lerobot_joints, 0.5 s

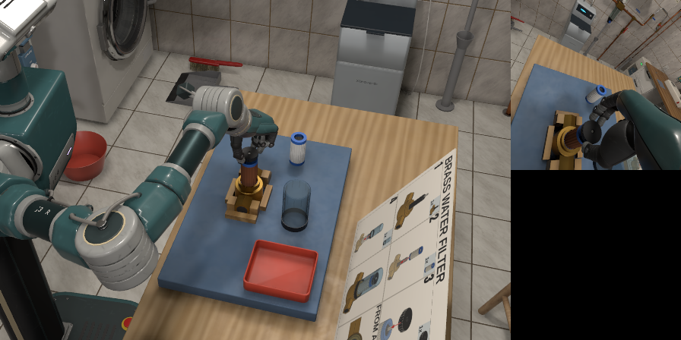R joints 107 29 -89 105 -86 59 -160, 490 91 170, 0 0 -100, 51 86 1, 34, tips 16 23 124, 24 72 125, 6 70 125, -11 42 56, -22 41 52. Torso joints 604. Camera 628 -849 1061, -9 70 -70, 99 15 1
{"j1.pos": 107.0, "j2.pos": 28.9, "j3.pos": -89.5, "j4.pos": 105.0, "j5.pos": -85.9, "j6.pos": 59.1, "j7.pos": -159.6, "grip.pos": 35, "thumb_x.pos": 16.2, "thumb_y.pos": 22.7, "thumb_z.pos": 124.3, "index_x.pos": 23.8, "index_y.pos": 72.0, "index_z.pos": 125.4, "middle_x.pos": 6.1, "middle_y.pos": 70.5, "middle_z.pos": 125.4, "ring_x.pos": -10.5, "ring_y.pos": 41.9, "ring_z.pos": 56.3, "little_x.pos": -22.3, "little_y.pos": 41.0, "little_z.pos": 51.5, "t1.pos": 604.1}

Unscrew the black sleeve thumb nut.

{"j1.pos": 117.8, "j2.pos": 19.4, "j3.pos": -97.9, "j4.pos": 109.5, "j5.pos": -101.5, "j6.pos": 76.2, "j7.pos": -97.0, "grip.pos": 49, "thumb_x.pos": 14.9, "thumb_y.pos": 16.2, "thumb_z.pos": 124.3, "index_x.pos": 23.7, "index_y.pos": 77.6, "index_z.pos": 125.4, "middle_x.pos": 6.1, "middle_y.pos": 78.0, "middle_z.pos": 125.3, "ring_x.pos": -10.3, "ring_y.pos": 40.5, "ring_z.pos": 64.1, "little_x.pos": -21.3, "little_y.pos": 39.9, "little_z.pos": 55.0, "t1.pos": 604.1}
